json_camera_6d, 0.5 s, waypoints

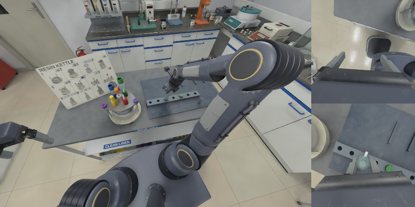R 78 -82 713, -23 32 92, 76 -54 37, 35. L -427 149 350, 0 57 82, 93 -31 22, 110. Base. Head -22 55. Camera 659, 0 -57 -82
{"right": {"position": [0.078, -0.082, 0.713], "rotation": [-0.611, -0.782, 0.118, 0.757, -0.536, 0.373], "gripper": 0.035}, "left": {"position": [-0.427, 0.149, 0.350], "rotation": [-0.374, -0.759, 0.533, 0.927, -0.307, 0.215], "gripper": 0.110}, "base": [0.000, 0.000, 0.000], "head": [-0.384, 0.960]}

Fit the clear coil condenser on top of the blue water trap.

{"right": {"position": [0.058, -0.121, 0.652], "rotation": [-0.608, -0.786, 0.110, 0.758, -0.533, 0.375], "gripper": 0.000}, "left": {"position": [-0.427, 0.149, 0.350], "rotation": [-0.374, -0.762, 0.529, 0.928, -0.304, 0.217], "gripper": 0.110}, "base": [0.000, 0.000, 0.000], "head": [-0.384, 0.960]}
